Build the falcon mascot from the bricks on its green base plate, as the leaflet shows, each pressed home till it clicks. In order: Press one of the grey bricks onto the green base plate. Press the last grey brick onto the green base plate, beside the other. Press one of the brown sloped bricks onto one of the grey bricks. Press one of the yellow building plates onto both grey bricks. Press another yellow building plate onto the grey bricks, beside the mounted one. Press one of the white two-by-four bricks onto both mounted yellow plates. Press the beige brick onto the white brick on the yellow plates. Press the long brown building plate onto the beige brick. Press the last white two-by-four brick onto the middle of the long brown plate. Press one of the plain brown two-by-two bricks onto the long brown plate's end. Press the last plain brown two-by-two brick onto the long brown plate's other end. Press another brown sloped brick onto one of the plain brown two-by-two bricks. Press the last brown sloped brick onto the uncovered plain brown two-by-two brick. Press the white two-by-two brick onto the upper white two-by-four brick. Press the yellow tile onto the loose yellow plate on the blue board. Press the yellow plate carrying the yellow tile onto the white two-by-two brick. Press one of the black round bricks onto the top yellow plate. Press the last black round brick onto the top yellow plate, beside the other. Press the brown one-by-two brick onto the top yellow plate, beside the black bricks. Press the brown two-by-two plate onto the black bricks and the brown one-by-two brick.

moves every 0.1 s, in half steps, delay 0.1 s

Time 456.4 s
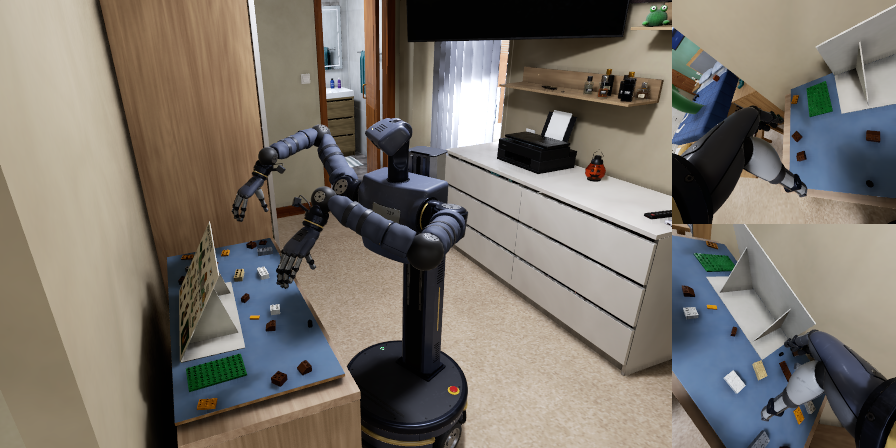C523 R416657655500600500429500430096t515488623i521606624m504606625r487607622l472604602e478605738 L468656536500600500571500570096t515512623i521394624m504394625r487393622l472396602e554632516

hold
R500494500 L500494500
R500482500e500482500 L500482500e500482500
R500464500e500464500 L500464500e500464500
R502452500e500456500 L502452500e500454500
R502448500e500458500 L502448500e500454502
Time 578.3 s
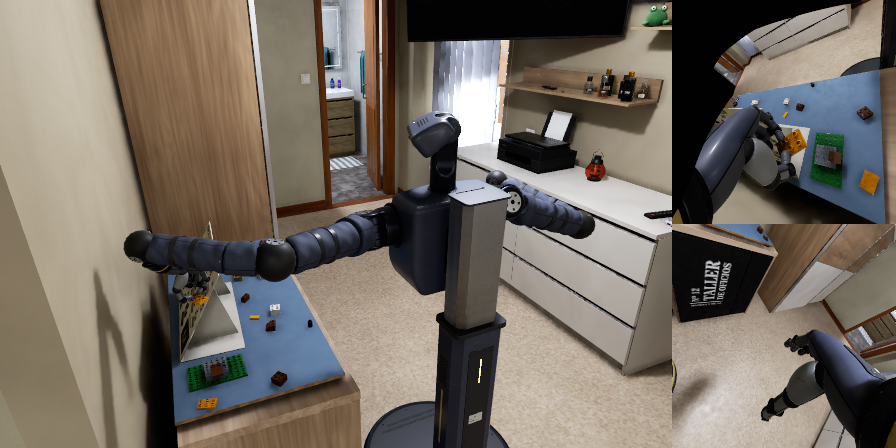C523 R617682667500600500421500562096t515488623i521606624m504606625r487607622l472604602e696658605 L404656508500600500449500414008t517470607i518438608m506455563r490457556l478458551e465615479

L500530502500508500500
L498560508500516500500
L497590512500528500500
L495608514500540500500
L495616516500546500500t499494497i501508496
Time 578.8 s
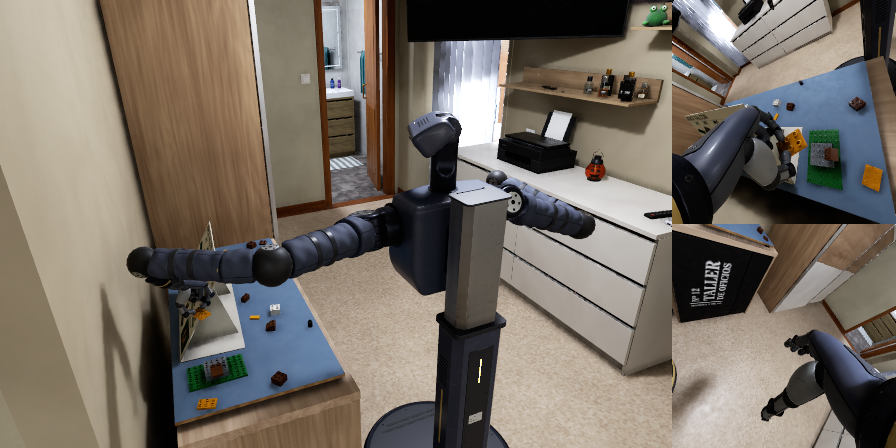C523 R618682667500600500421500562096t515488623i521606624m504606625r487607622l472604602e696658605 L404671509500600500436500423008t517470607i518438608m506455563r490457556l478458551e462619480

L495614518498550500500t500493496i502509495
L495608520498546500500t500492496i502510495
L495598522500540500500t500490495i502511494
L495584520500532502500t500489494i502512493
L495572518500522502500t501488494i503513493
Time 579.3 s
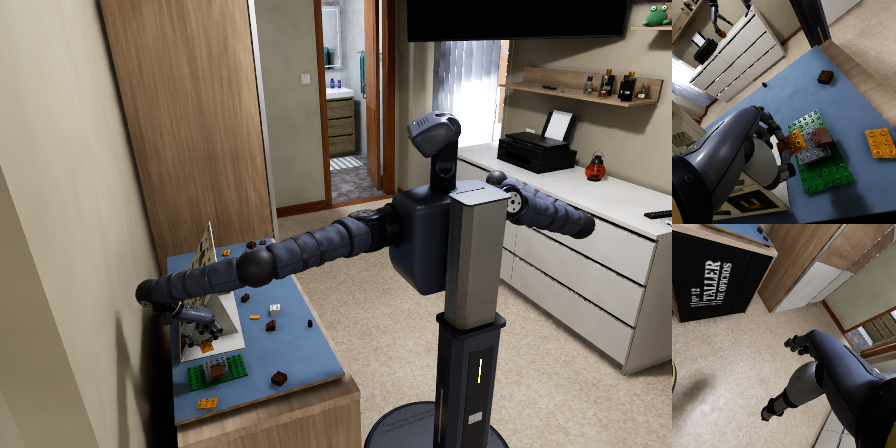C523 R617682667500600500421500562096t515488623i521606624m504606625r487607622l472604602e696658605 L402700515500600500411500455008t517470607i518438608m506455563r490457556l478458551e451627492

L497556510500512500500
L498540504500506500500
L500520500
L500506500
hold
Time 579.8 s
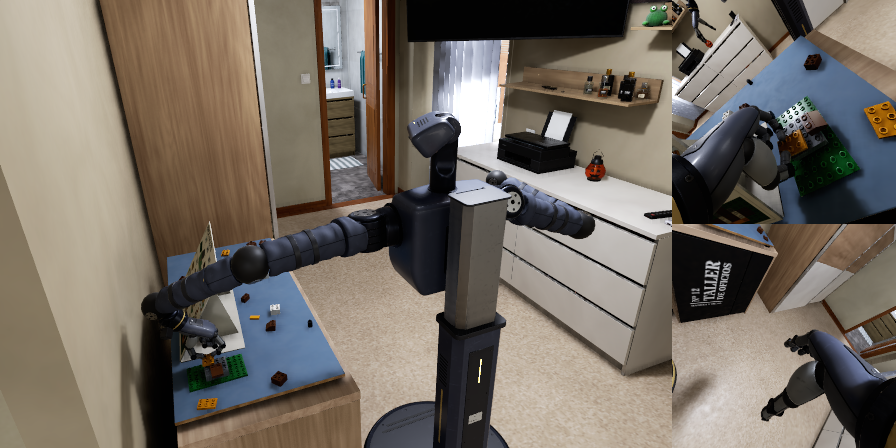C523 R617682667500600500421500562096t515488623i521606624m504606625r487607622l472604602e696658605 L402711517500600500407500463008t517470607i520438608m506455563r490457556l478458551e445629501

hold
L504502494502490502500
L505504488504482502500
L503504488504486500500
L502504494
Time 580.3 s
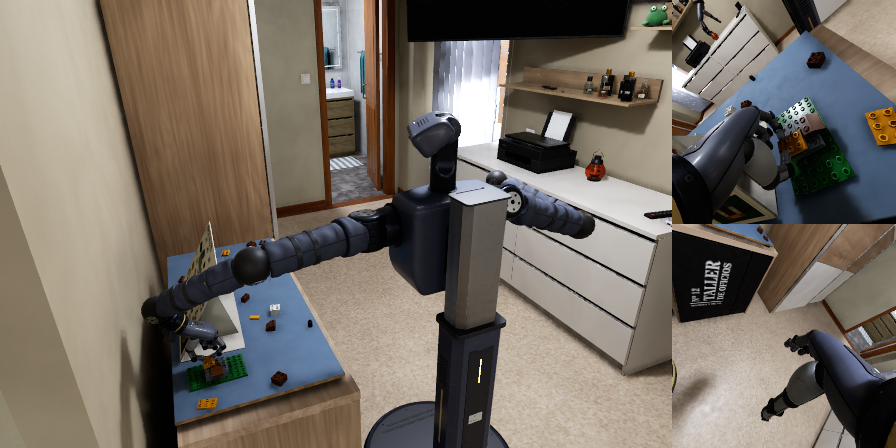C523 R617682667500600500421500562096t515488623i521606624m504606625r487607622l472604602e696658605 L402712515499600502410500456008t516470607i520438608m506455563r490457556l478458551e447629499

L500504500
L500504500
L502506500
L502508500
L500514500
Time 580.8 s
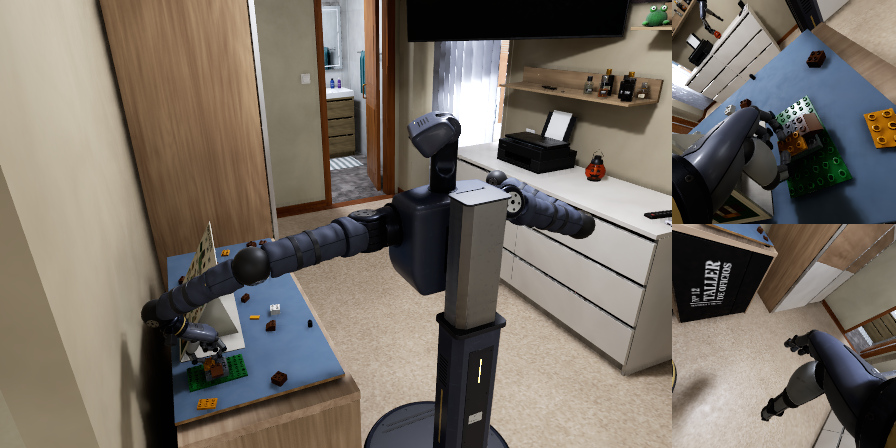C523 R618682667500600500421500562096t515488623i521606624m504606625r487607622l472604602e696658605 L403713515500600502411501455008t516470607i520438608m506455563r490457556l478458551e446629499

L498524500
L498534500
L500542500
L500542500
hold
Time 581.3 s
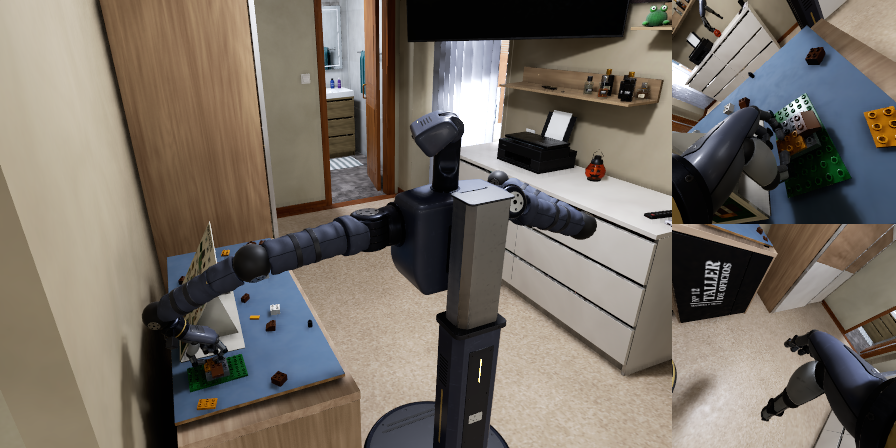C523 R619683667499600500421499561096t515488623i521606624m504606625r487607622l472604602e695658605 L402715515499600502411500454008t516469605i520437606m506455563r490457556l478458551e445630503

L500530500i500513496
L500516500
L500508502
L498502504
L498502504
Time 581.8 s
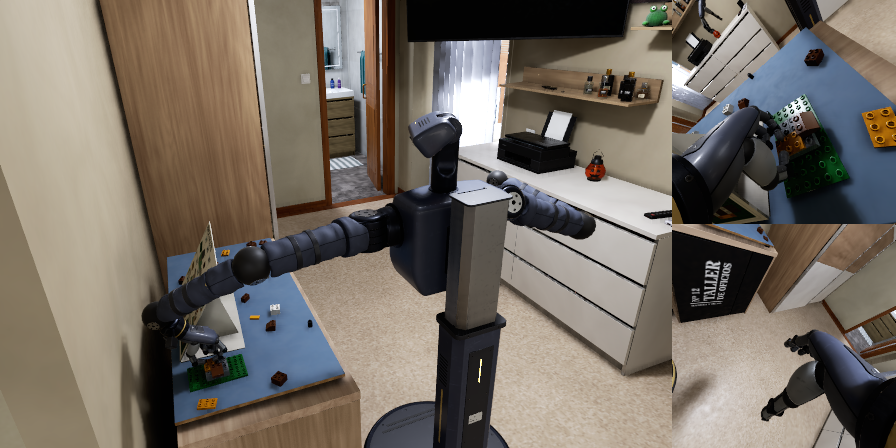C523 R618682667499600500421500562096t515488623i521606624m504606625r487607622l472604602e696659605 L403715514500600502411501455008t515469606i518438607m506455563r490457556l478458551e446630501

L500502502
hold
Lt503487494i502513494
Lt503490496i502510496
L500502500t501497499i501503499
L500500500t500501500i500499500
L500496500t500503500i500498500
L500490498500498500500i499497500
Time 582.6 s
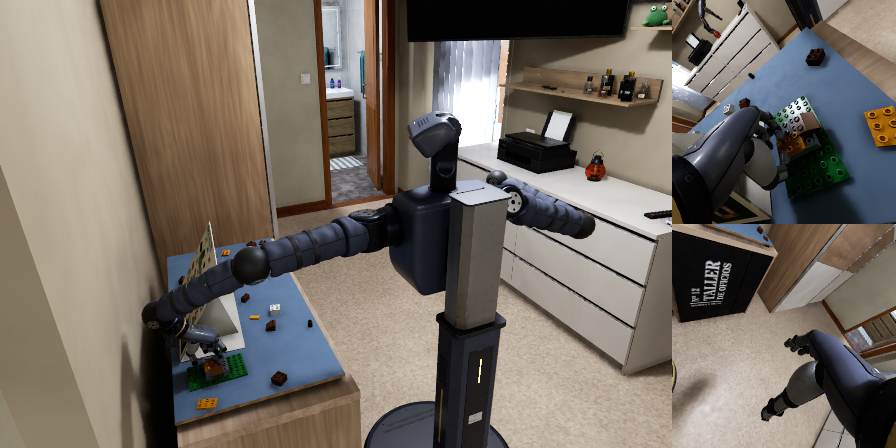C523 R618682667500600500421500562096t515488623i521606624m504606625r487607622l472604602e696658605 L402714515500600502411500455008t515470607i518438608m506455563r490457556l478458551e446629500

L502470494500492500500
L505454484500482500500i499498500m500501503r500501502l500501501
L514456455500458500500t501500500i500499500m500501507r501503503l500500503
L518470427498434498500t502500500i500499500m500501508r500502506l500501503
L521484415500420498500m500500506r500501504l501502506
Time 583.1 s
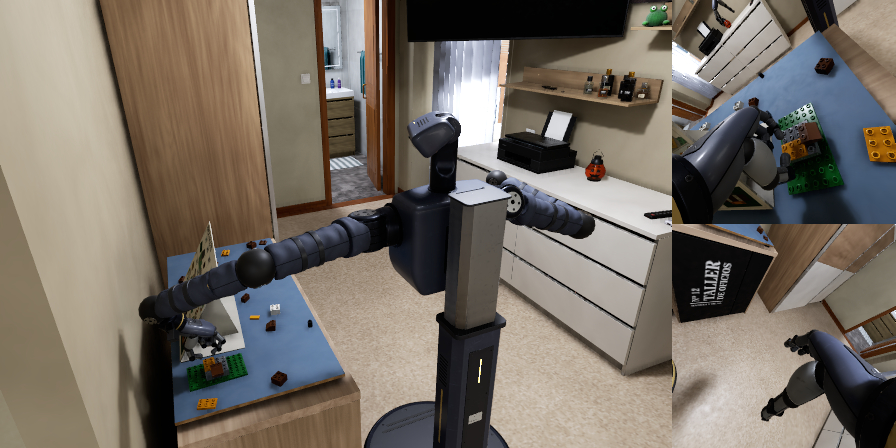C523 R617682667500600500421500562096t515488623i521606624m504606625r487607622l472604602e696658605 L403707510499600502419500441012t515472607i517435608m506456566r490459558l478459552e452627491

L519496417500416498500m500500505e578508422
Re500500500 L520508421500418498500r500500502l500500503e586528427
L520518427500422500500r500500502l500500502
L517532437498434500500r500500502
L511542453498450500500r500500502
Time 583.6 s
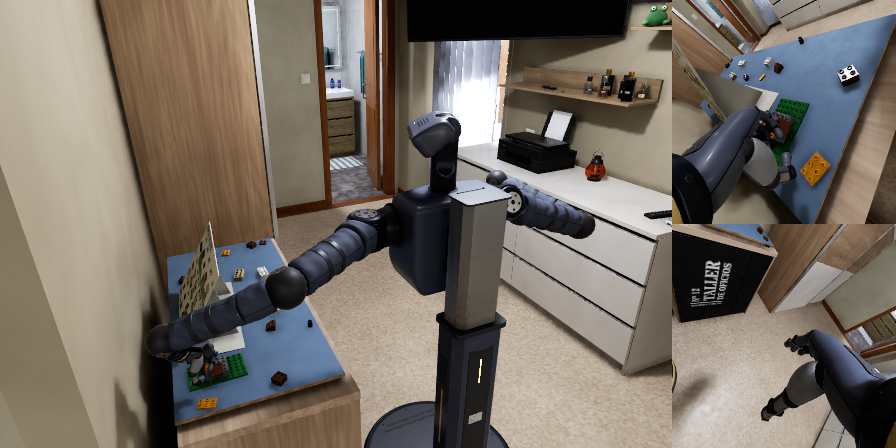C523 R617682667500600500421500562096t515488623i521606624m504606625r487607622l472604602e696658605 L409706489500600501481501402012t517472607i517434608m506457574r490460563l478460558e472630472

L505546476500470500500r500500502
L502542492500486500500r500500502
L500526498
hold
hold
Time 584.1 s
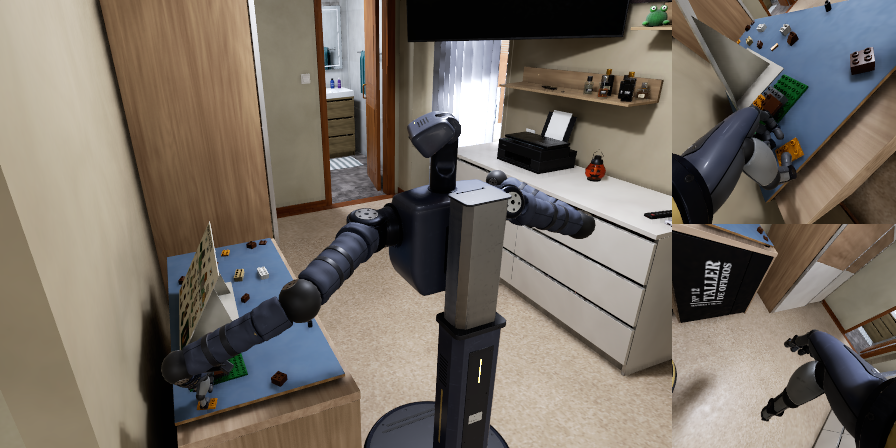C523 R617682667500600500421500562096t515488623i521606624m504606625r487607622l472604602e696658605 L410717482501600500508500400012t517472607i517434608m506457574r490460566l478461559e478636469

hold
hold
L500500500500498500500
Le512520495
Le516540495
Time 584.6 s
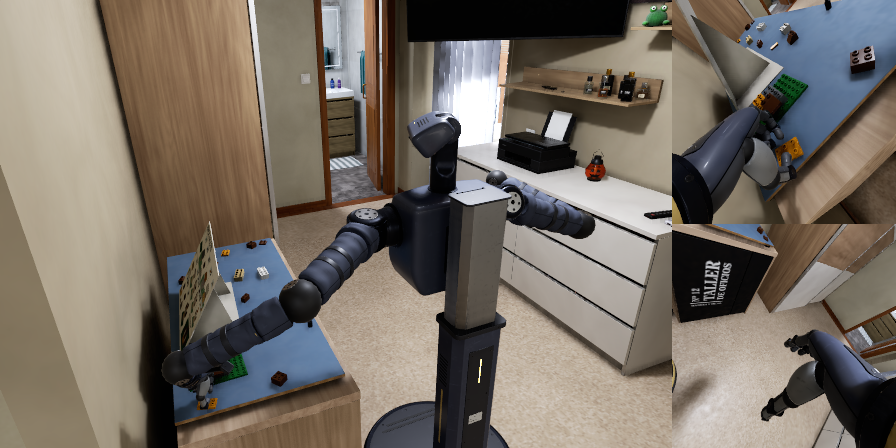C523 R617682667500600500421500562096t515488623i521606624m504606625r487607622l472604602e696658605 L410717482500600500508500400012t517472607i517434608m506457574r490460566l478461559e478635469

Le520550499
Le518554503
Le514556507
Le513556511
Le509556516
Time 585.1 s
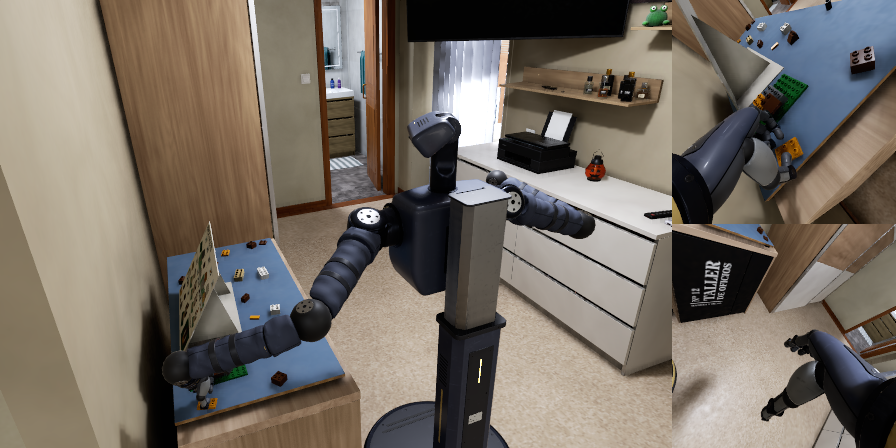C523 R617682667500600500421500562096t515488623i521606624m504606625r487607622l472604602e696658605 L410717482500600500508500400012t517472607i517434608m506457574r490460566l478461559e483648469

Le505554518
Le501542516
hold
hold
hold
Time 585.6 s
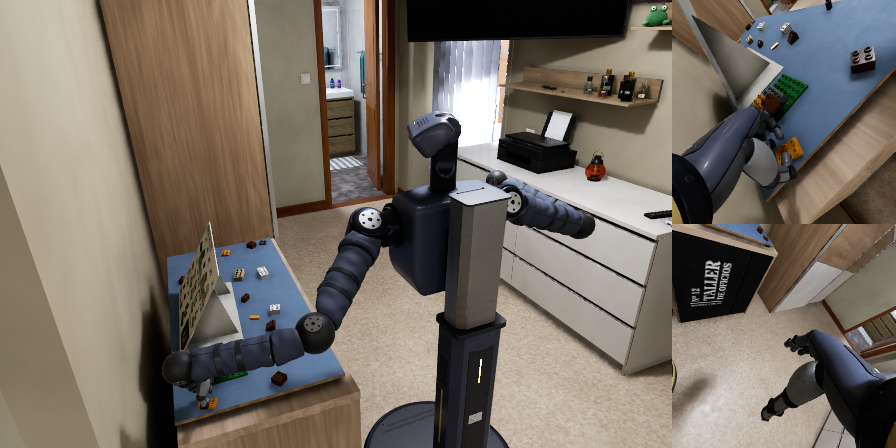C523 R617682667500600500421500562096t515488623i521606624m504606625r487607622l472604602e696658605 L410717482500600500508500400012t517472607i517434608m506457574r490460566l478461559e484660473

L500514500
L498526500
L498524500
L500514500
hold
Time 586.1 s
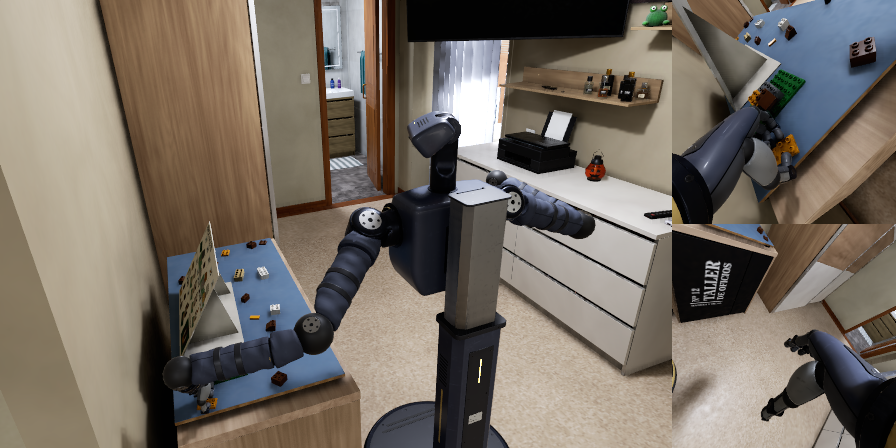C523 R617682667500600500421500562096t515488623i521606624m504606625r487607622l472604602e696658605 L410721482500600500508500400012t517472607i517434608m506457574r490460566l478461559e483661474

hold
L500502500
Lt501500499
Lt501496500
Lt500495500
Lt500498500
Lt500497498i501505498m500500499r500500499
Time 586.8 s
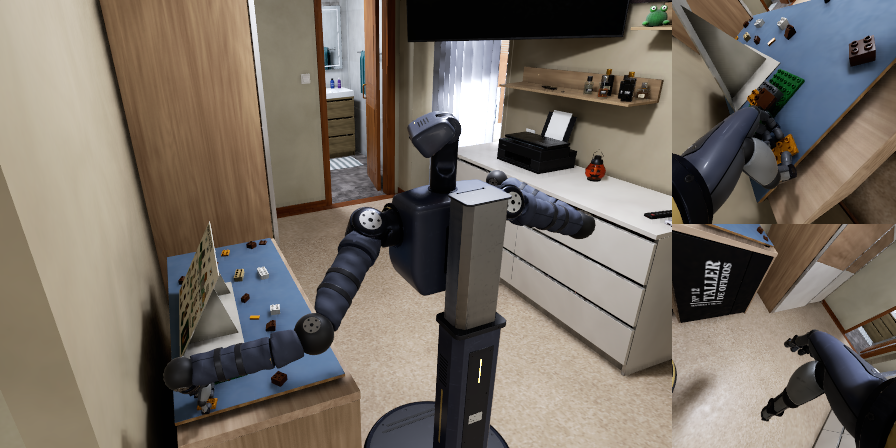C523 R618682667500600500421500562096t515488623i521606624m504606625r487607622l472604602e696658605 L410721482500600500508500400011t518471607i517433608m506457574r490460566l478461559e483661474

Lt501493496i502510496m500500497r500500497l501500497
Lt500494497i501508497
L500494498t501495498m500500497r500500497
L498468500t501494498i501506498m500500497r500500497l500500498
L494438504t501493497i501507497m500500497l500500498
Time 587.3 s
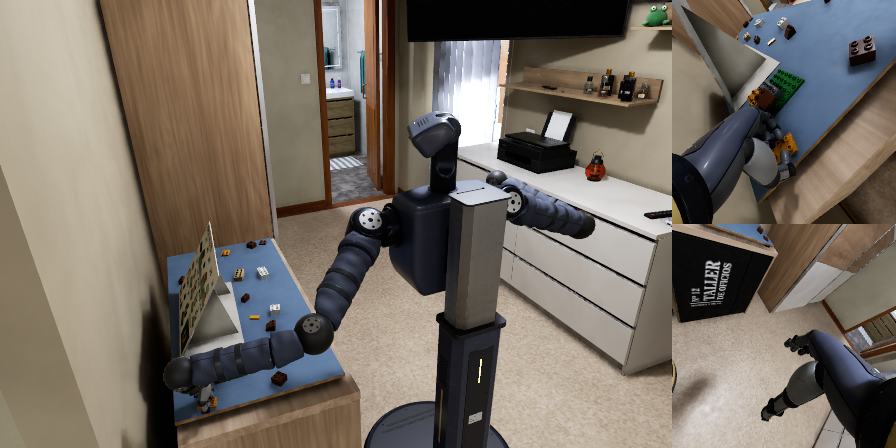C523 R618682667500600500421500562096t515488623i521606624m504606625r487607622l472604602e696658605 L410721482500600500508500400007t518469606i518437607m506457571r490460563l479461556e483661474

L483408517t500492497i501508497m500500497r500499497l500499498
L468394536500498500500t500491496i501509496m500500497l500499498
L459408564500490500500
L463434586500478500500t501489495i502511495m500499498r500499498l500499498
L479462583500452500500
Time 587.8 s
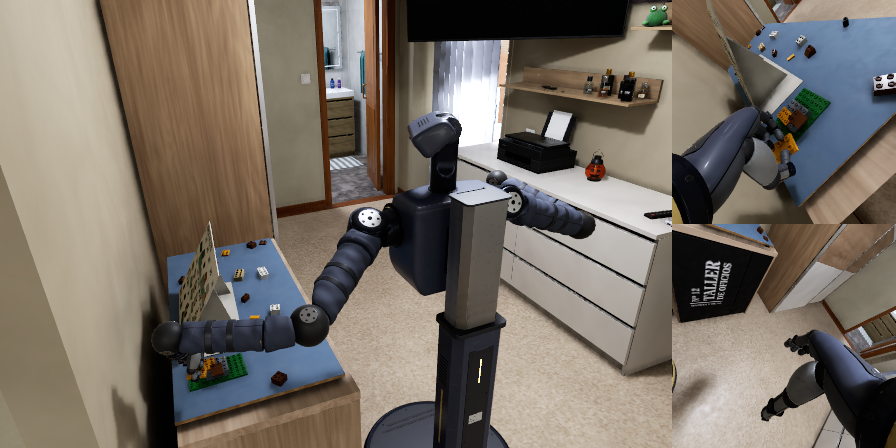C523 R618682667500600500421500562096t515488623i521606624m504606625r487607622l472604602e696658605 L404698490500600500511500401007t518468606i518437607m506457566r490459559l478460553e481653472

L494484568500426500500t501488494i502512494m500499498r500499498
L507498554502414500500
L513502547502414502500
L512508539500422502500t501487494m500500499r499499499l500500499e549470473
L512510533500430502500e530434470
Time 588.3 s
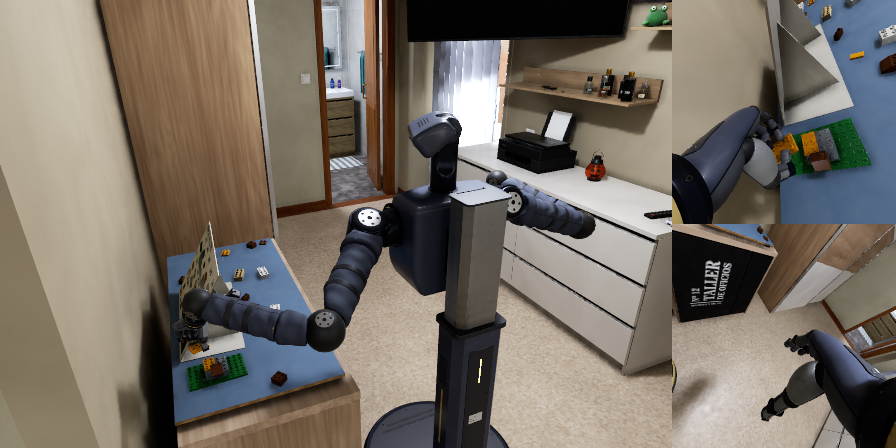C523 R618682667500600500421500562096t515488623i521606624m504606625r487607622l472604602e696658605 L403694507501600499568499427007t518468606i518437608m506455564r490458557l478459552e492655467

L514512527502434500500e517436477
L520516527502434500500
L520520527502432500500
L519526525502428500500e486520509
L519530523500426500500e466498510
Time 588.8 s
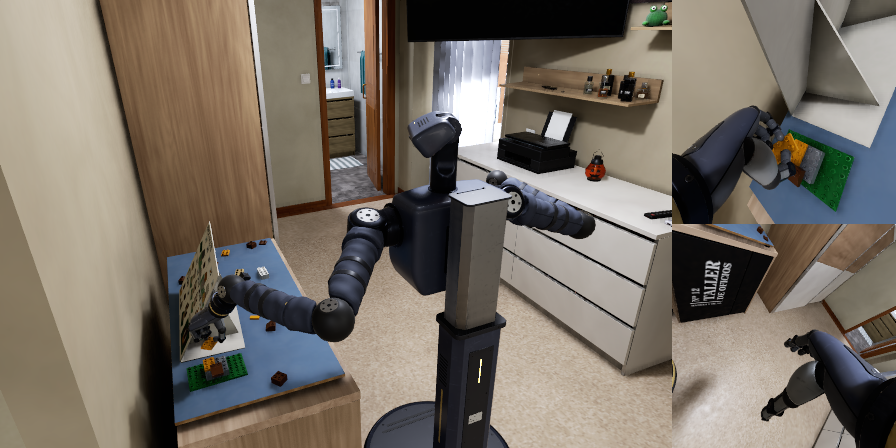C523 R618682667500600500421500562096t515488623i521606624m504606625r487607622l472604602e696658605 L407698515501600500598499481007t518468607i518437608m506455563r489457556l478459551e496645463

L517536517500432502500e451476513
L513540509500440502500e445470515
L506542504500458500500e451474515
L502542500500480500500e463474512
L502530498e478478507
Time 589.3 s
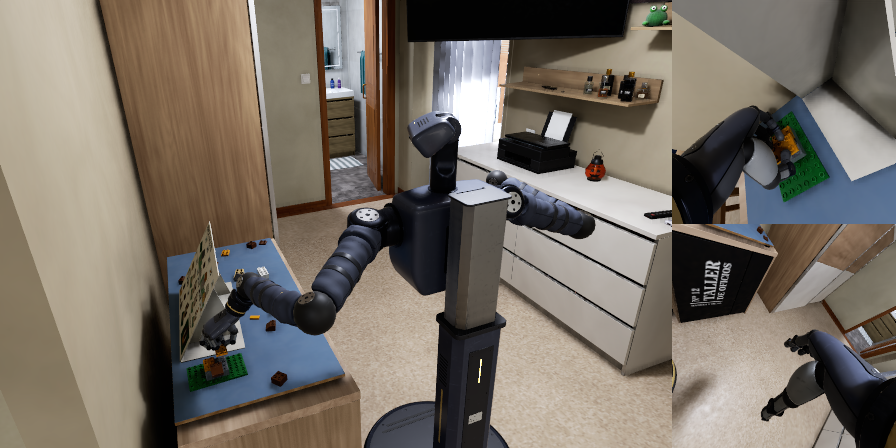C523 R618682667500600500421500562096t515488623i521606624m504606625r487607622l472604602e696658605 L411707519500600500593500536007t518468607i518437608m506455563r489457556l478459551e485641466

L502512500e490490505
Le498500502
hold
hold
L498502496500504500500
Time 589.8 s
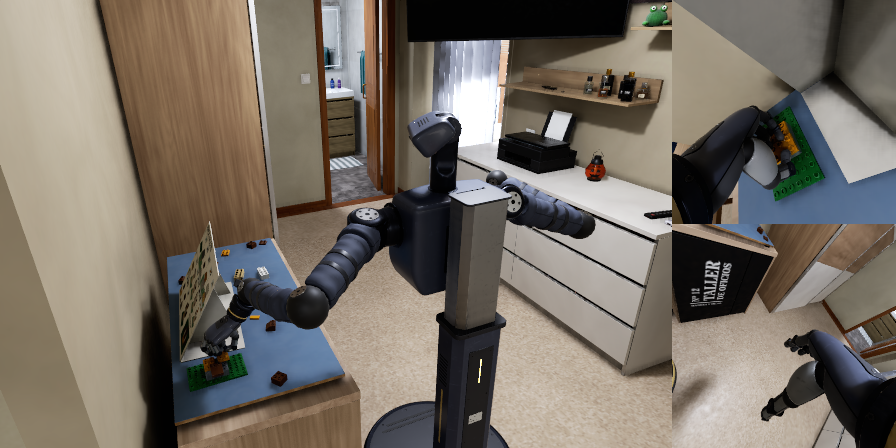C523 R618682667500600500421500561096t515488623i521606624m504606625r487607622l472604602e696658605 L411711519500600500592500538007t518468607i518437608m506455563r489457556l478459551e482639467

L495502490500510500500e502484498
L495504488500510500500e502476496
L500504492e496478500
L500504496e496486500
L500504498
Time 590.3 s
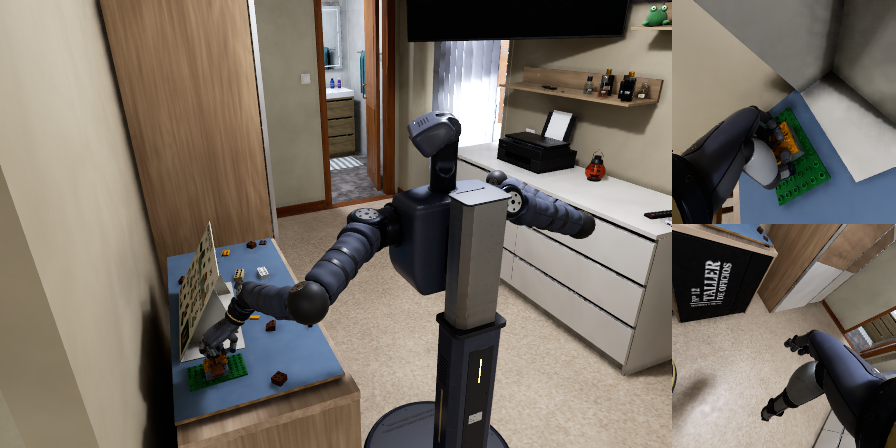C523 R618682667500600500421500562096t515488623i521606624m504606625r487607622l472604602e696658605 L410712517500600500594500533007t518468607i518437608m506455563r489457556l478459551e482635467

L498504500
hold
L498502500
L498504500
L500510500
